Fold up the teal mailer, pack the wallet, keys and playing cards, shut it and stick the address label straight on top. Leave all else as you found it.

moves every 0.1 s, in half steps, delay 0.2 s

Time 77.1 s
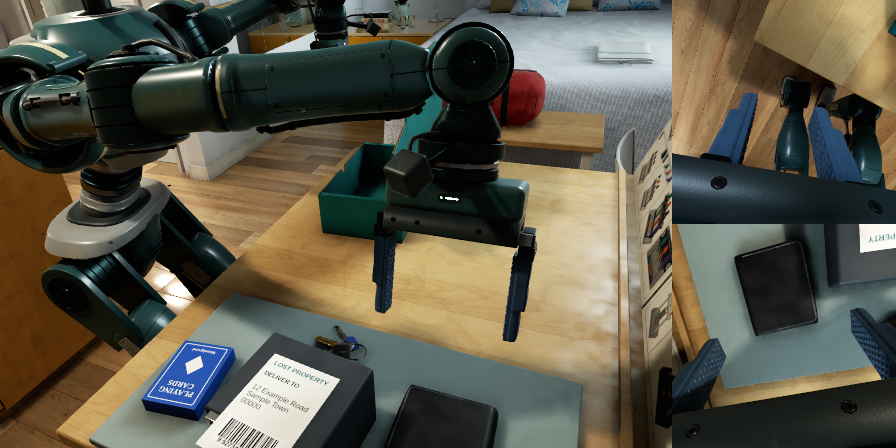C531 R518581335487595472409500542104e452534367 L496583518500600500481500402044e469534587

hold
hold
R503530499
R505562498
R505576498
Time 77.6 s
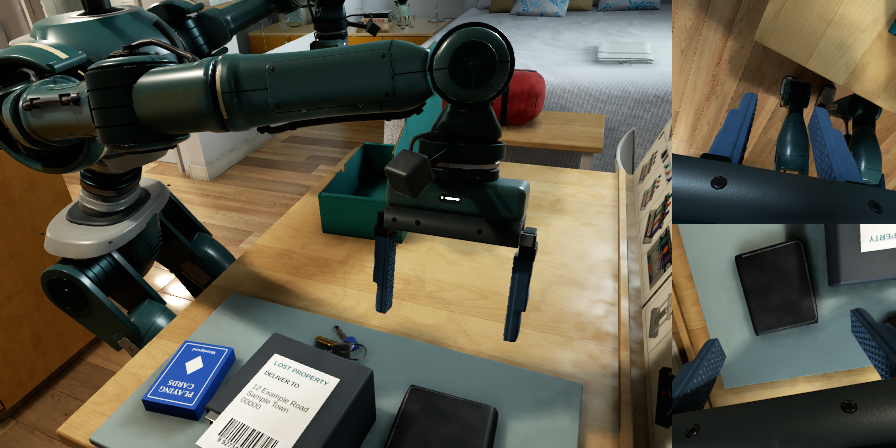C531 R518581335487595472409500542104e452534366 L495583518500600500481500402044e468534587

R505568498
R504540500
R502514501
hold
hold
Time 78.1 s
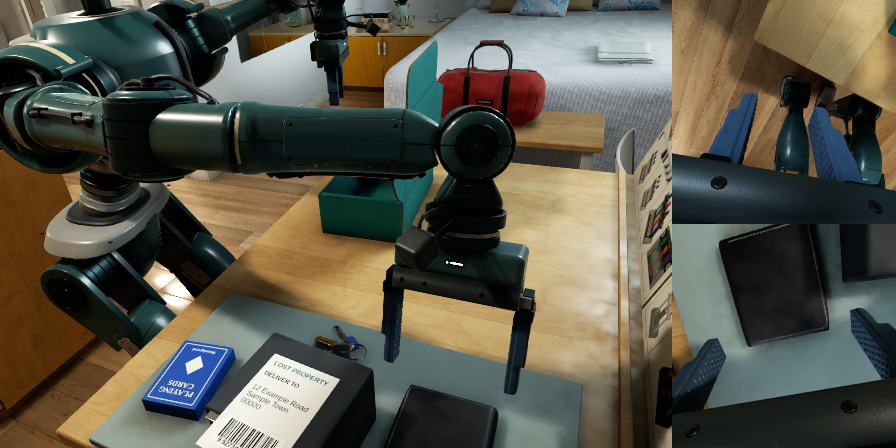C531 R519597334487595472409500542104e453541366 L496583518500600500481500402044e468534587

hold
hold
R501498498
R499496497
hold
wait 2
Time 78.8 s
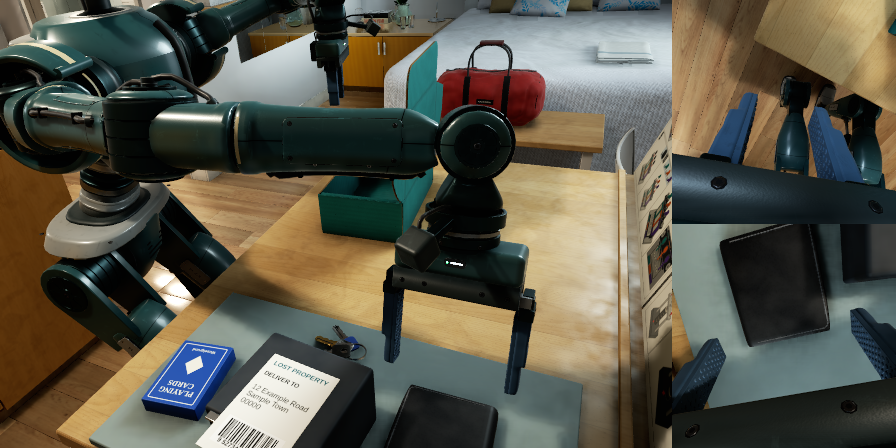C531 R519596334487595472409500542104e453541366 L495583518500600500481500402044e468534587

R499534488500498500500
R497564479500496500500
R495560478
R497538488
R497528492
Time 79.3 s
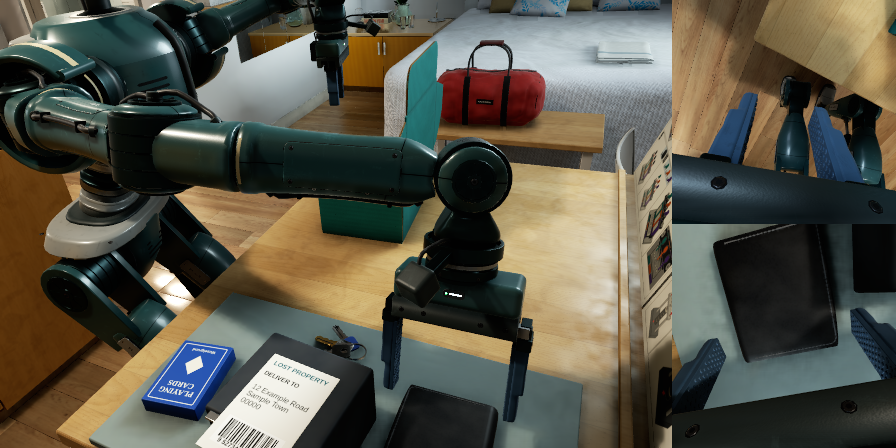C531 R518605331487595472409500541104e453545366 L496583517500600500481500402044e468534587

R497526492
R498516495
hold
hold
R500500500500500500460
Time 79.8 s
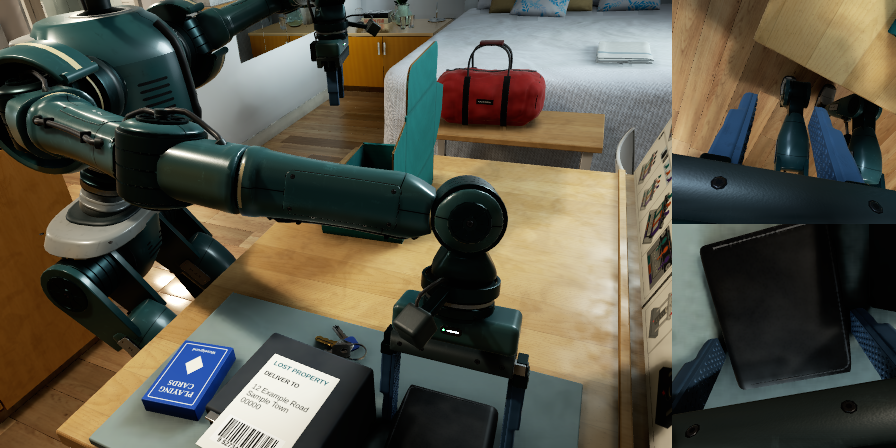C531 R518611329488595472409500541104e453549366 L495583517500600500481500402044e468534587

R500500500500500500460
R500500500500500500460
R500500500500500500460
R500500500500500500490
R500500500500500500490
